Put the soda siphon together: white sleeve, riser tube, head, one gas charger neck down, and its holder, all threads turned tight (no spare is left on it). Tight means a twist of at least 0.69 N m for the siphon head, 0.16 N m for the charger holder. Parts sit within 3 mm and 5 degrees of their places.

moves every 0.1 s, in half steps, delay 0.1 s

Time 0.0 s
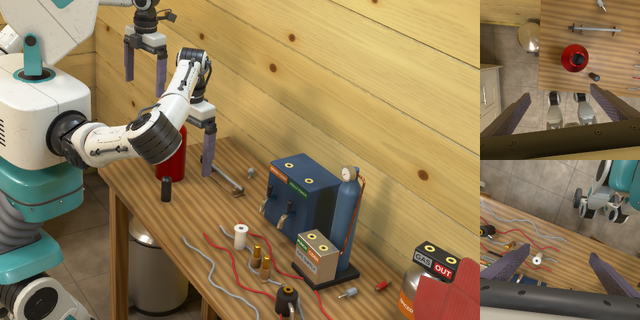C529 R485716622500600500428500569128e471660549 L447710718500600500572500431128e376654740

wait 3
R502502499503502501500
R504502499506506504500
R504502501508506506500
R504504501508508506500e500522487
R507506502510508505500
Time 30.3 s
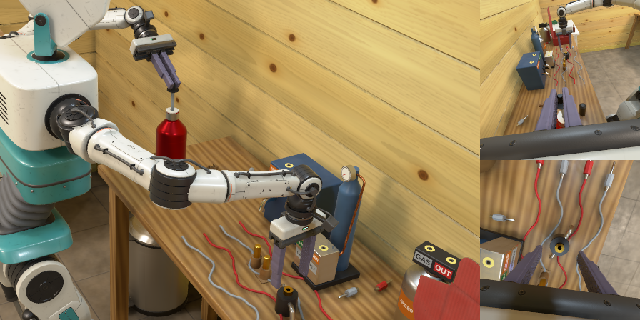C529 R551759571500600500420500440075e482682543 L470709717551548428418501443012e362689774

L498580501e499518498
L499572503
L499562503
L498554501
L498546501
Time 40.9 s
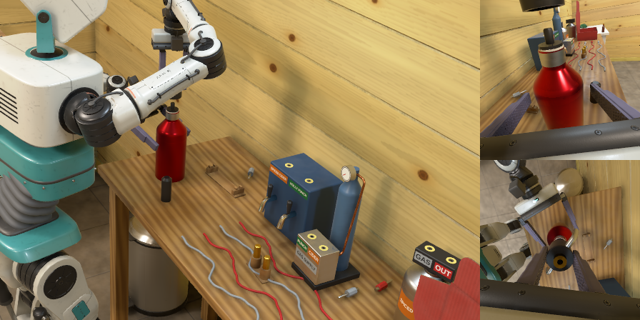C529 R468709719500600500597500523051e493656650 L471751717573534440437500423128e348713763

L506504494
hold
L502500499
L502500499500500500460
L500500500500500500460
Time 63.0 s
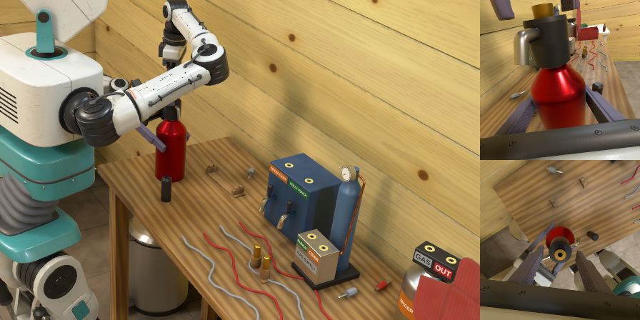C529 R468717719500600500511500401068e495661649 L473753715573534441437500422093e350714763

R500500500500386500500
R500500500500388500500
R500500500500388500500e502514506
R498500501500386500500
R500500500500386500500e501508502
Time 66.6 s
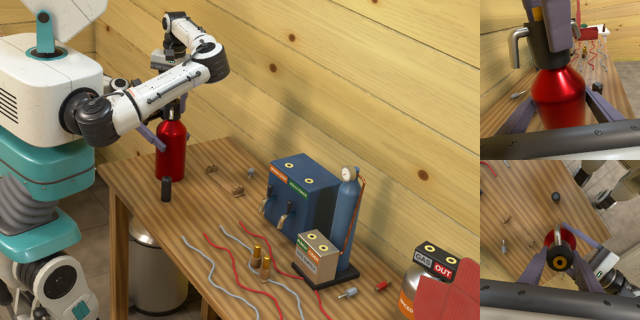C529 R468726719500600500405500530051e495658649 L473753715573534441437500423093e350714763

R500500500500550500500
R501500502500548500500
R501500502500546500500e494488502
R504500501500542500500
R504500499498538501500
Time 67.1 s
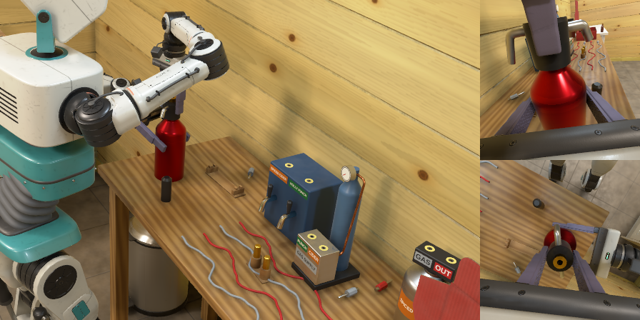C529 R467726719500600500425500566051e494656648 L473752715572534439435500424091e351714763

R506500498500538500500
R504500499499532498500
R504500499499522498500
hold
hold
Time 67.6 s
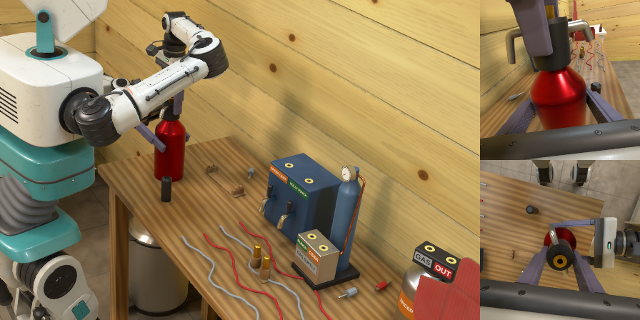C529 R468726719500600500440500580051e493655648 L473753715571534439435500424091e351714763

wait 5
R504504499499522498500
R504506499499534498500
R504506499498536501500
R504506499498530501500
hold
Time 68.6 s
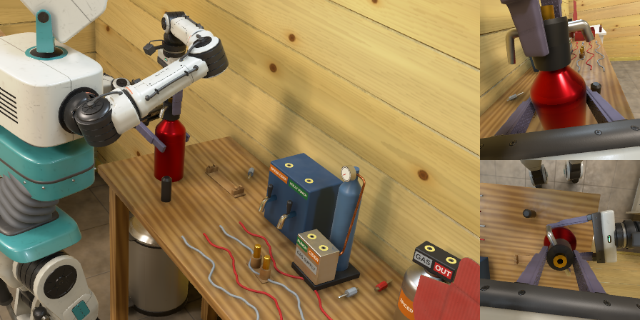C529 R468726719500600500453500588052e493655649 L473753715571534438435500424091e351714762

hold
R503506497500508500500
hold
hold
hold
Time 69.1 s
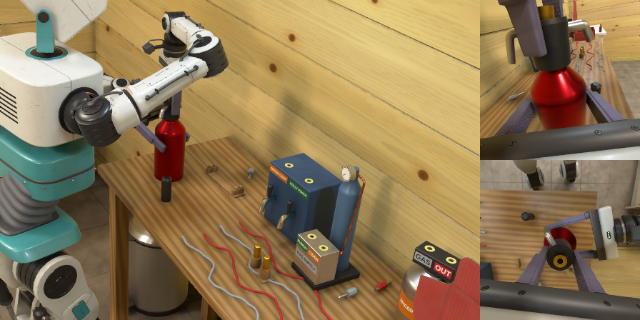C529 R468726719500600500458500591051e493655648 L473753715571534439435500424091e351714763

R500500500500500500500
hold
hold
hold
R500500500500500500500
hold
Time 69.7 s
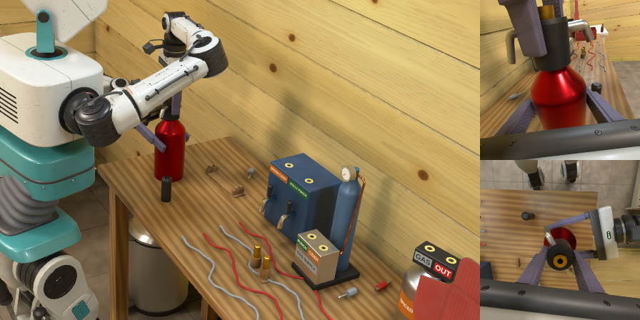C529 R468726719500600500456500590051e493655649 L473753715572534440436500423091e351714763

hold
hold
R500500500500502500525
hold
hold
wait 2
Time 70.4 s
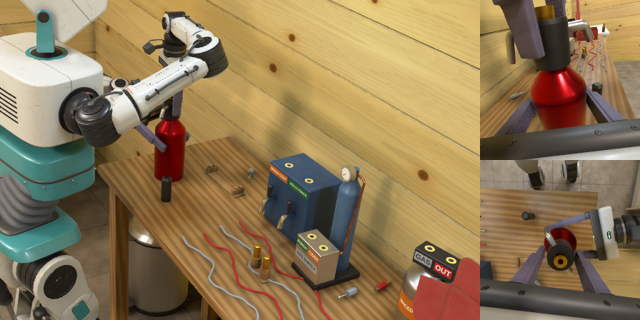C529 R468726719500600500457500590076e493655649 L473753715573534441437500422091e350714763

hold
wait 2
R502476499500508500500
R503452497500510500500
R501436497
R504432494500502500500
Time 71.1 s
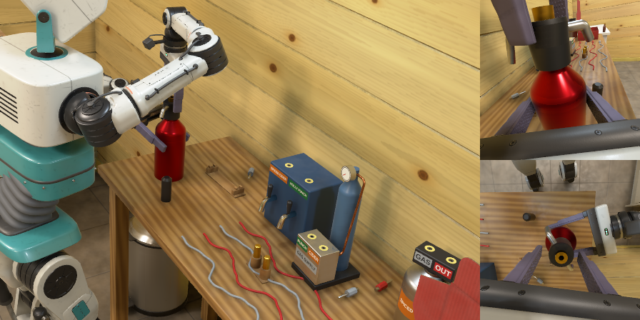C529 R468719719500600500461500592076e492652648 L473753715573534441437500422091e350714763

R519438468500510500500
R538448437500520500462e521470436
R555466410498528501500e533478409
R564486395498534501500e539492395
R566504388498536501500
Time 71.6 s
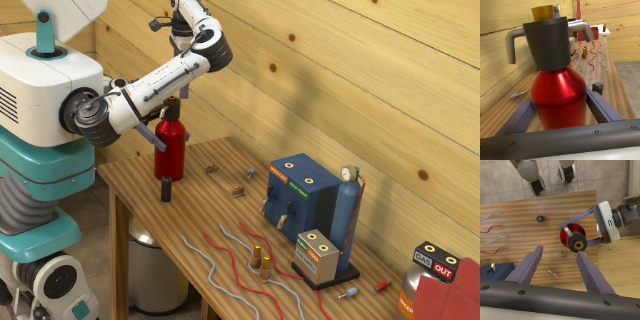C529 R476706707500600500474500596062e496646635 L473753715573534441437500422091e350714763

R566516388498538501500
R566528392498538501500
R566540392497538499500e518534389
R564548395497536499500e510540389
R561552398500536500500e503550394
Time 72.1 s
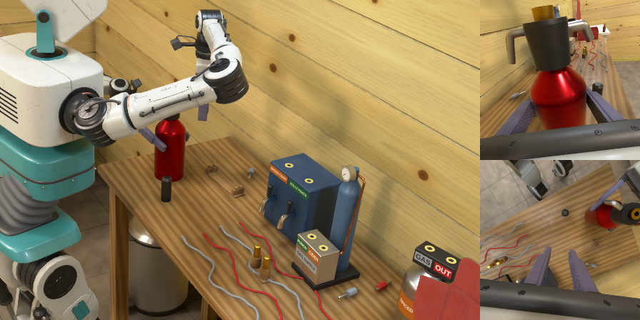C529 R495713674500600500512500599038e505655597 L473753715573534441437500422091e350714763

R562556400498538501500e496554398
R562558400498538501500
R560560400497536499500
R558564401497536499500
R559566403497536499500
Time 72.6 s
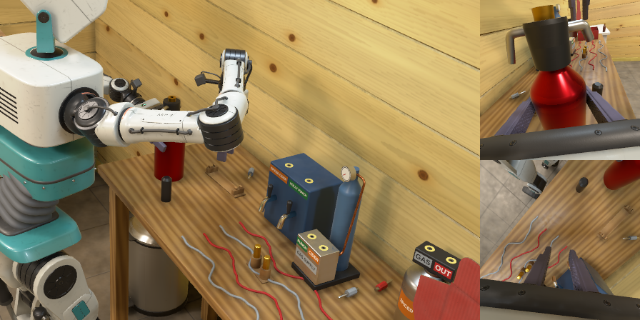C529 R510727650499600501542500591038e503668575 L473753715573534441437500422091e350714763

R559566403499536498500
R557566405499536498500
R556566408500536500500
R551560418498532501500
R542550429497526499500
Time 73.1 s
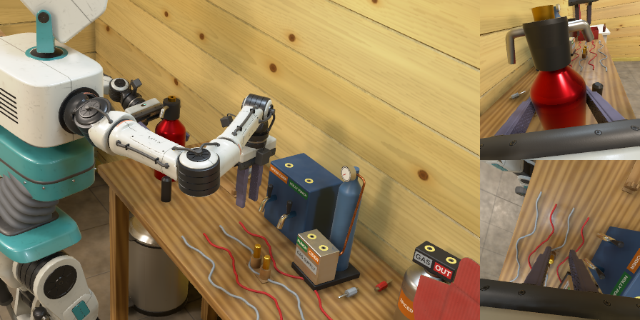C529 R526745624499600501570500571038e493684556 L473753715573534441437500422091e350714763

R532536450499518498500
R520524466499512498500
R511512484
hold
hold
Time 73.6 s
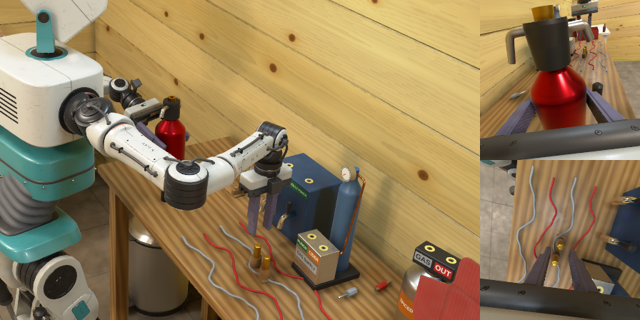C529 R533754611500600500581500559038e488687551 L473753715573534441437500422091e350714763

R500500500
R500504500
R500522500500502500500
R500542500
R500558500
